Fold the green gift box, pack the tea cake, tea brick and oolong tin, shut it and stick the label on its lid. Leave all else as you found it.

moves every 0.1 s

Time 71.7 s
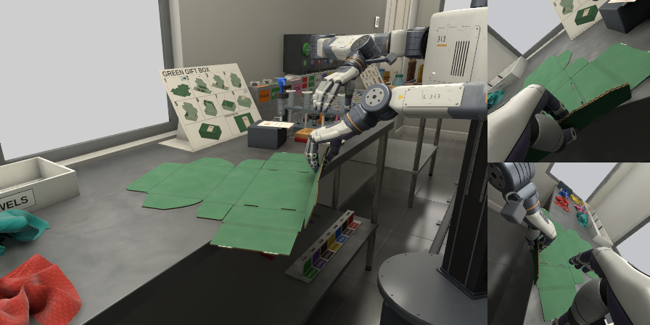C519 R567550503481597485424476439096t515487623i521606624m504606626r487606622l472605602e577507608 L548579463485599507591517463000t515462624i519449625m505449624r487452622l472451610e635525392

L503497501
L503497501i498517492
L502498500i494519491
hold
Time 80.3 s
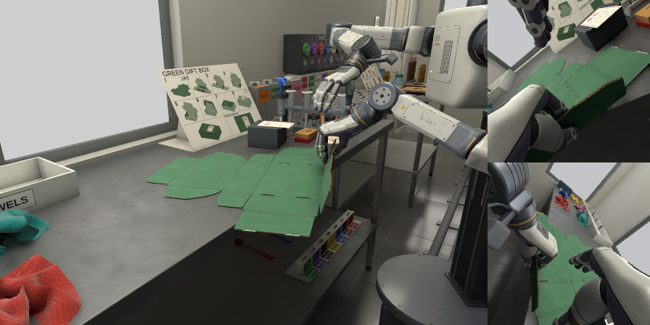C519 R567550503481597485424476440096t515487623i521606624m504606626r487606622l472605602e591497608 L557578477485598509588517455000t515461624i521448626m504450624r488453621l472451610e637561403

hold
hold
R502500507 Lt500485495i499511496m500502499r500501500
R504500514 Lt500499500i500501500m500501500r500501500
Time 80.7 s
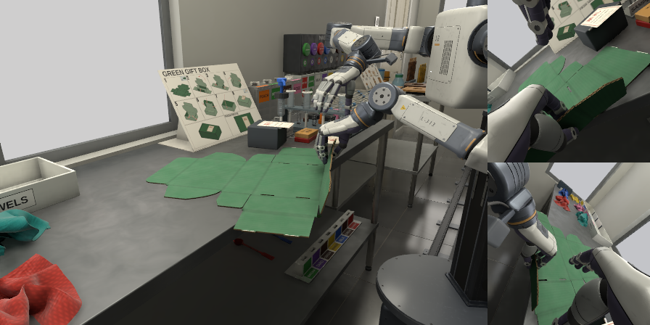C519 R567550505481597485424476440096t515487623i521606624m504606626r487606622l472605602e592497609 L557579477485598509588517455000t515462624i520447626m504450624r488453621l472451610e637561403

R505500518 Lt500502500i500498500m500498500r500498500l500498500
R505500517e509496517 L500497500t500503500i500494501m500496500r500496500l500496500
R504500511e506497509 L502486499t500508499i500489499m500489500r500489500l499491500
L504474498t500521499i500479499m500479501r500479501l499477500
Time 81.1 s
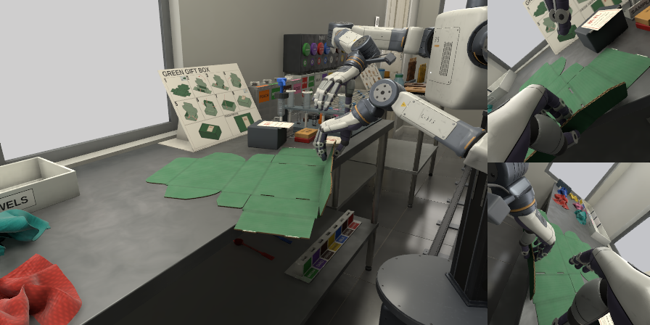C519 R569550510481597485424476440096t515487623i521606624m504606626r487606622l472605602e595496615 L557575477485598509588517455013t515468624i520439626m504441624r488445621l471444610e636561402

L504467497t500529500i500477499m500469501r500467501l500472501
L503468496500501500500t500534500i500466499m500468501r500463500l499465497
L490472490498506500500t500528499i500471499m500468500r500469500l501469492
L476477483497512500500m500479500r500480499l501483494
